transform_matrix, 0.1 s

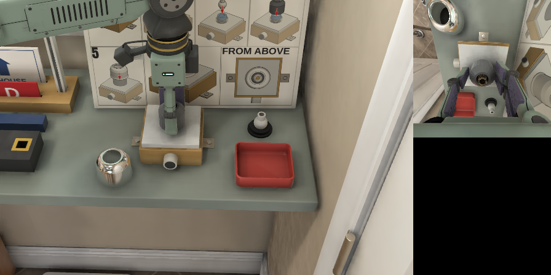R 646 -411 78, 0 0 -100, 98 -20 0, 54. Camera 1 -317 691, 67 -16 -72, -23 -97 1
matrix: 0.204 0.979 -0.002 0.646 0.979 -0.204 0.002 -0.411 0.001 -0.003 -1.000 0.078; gripper: 0.054

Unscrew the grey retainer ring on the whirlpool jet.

matrix: 0.209 0.978 -0.002 0.646 0.978 -0.209 0.002 -0.411 0.001 -0.002 -1.000 0.079; gripper: 0.057
